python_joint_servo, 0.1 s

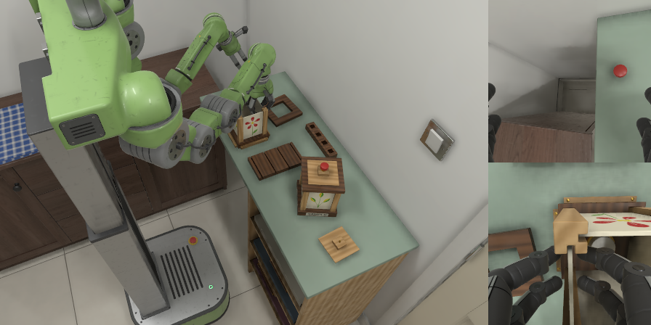R joints -42 41 18 36 141 118 1, 513 188 107, -1 0 -100, -100 -2 1, 15, tips 18 -16 146, 18 16 146, -18 16 147, -18 -16 147. L joints 29 -2 31 90 29 -101 90, 546 467 162, 48 31 -82, 5 -95 -32, 126, tips 18 84 141, 18 -84 141, -18 -84 141, -18 84 141. Torso joints 826. Base. Camera 45 -779 1188, 23 56 -80, 92 -39 -1
right.servo_j([-0.726, 0.716, 0.310, 0.633, 2.456, 2.054, 0.014])
right.gripper.move(0.015)
right.move_thumb(0.018, -0.016, 0.146)
right.move_index(0.018, 0.016, 0.146)
right.move_middle(-0.018, 0.016, 0.147)
right.move_ring(-0.018, -0.016, 0.147)
left.servo_j([0.508, -0.036, 0.547, 1.565, 0.513, -1.769, 1.568])
left.gripper.move(0.126)
left.move_thumb(0.018, 0.084, 0.141)
left.move_index(0.018, -0.084, 0.141)
left.move_middle(-0.018, -0.084, 0.141)
left.move_ring(-0.018, 0.084, 0.141)
torso.move(0.826)
base.move(0.000, 0.000, 0.000)

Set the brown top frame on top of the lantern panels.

right.servo_j([-0.725, 0.710, 0.325, 0.637, 2.447, 2.071, 0.003])
right.move_thumb(0.018, -0.015, 0.146)
right.move_ring(-0.018, -0.017, 0.147)
